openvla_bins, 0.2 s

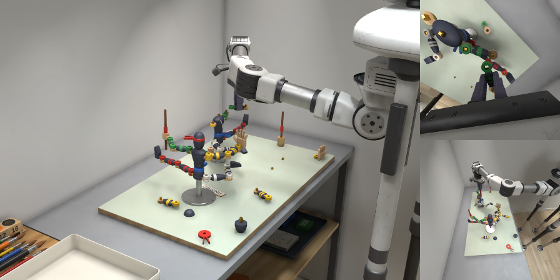R 104 -124 2036, -1 93 38, -34 -36 87, 15. Base. Camera 866, 1 -92 -38

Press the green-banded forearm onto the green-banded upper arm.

126 126 130 127 122 124 0 128 128 128
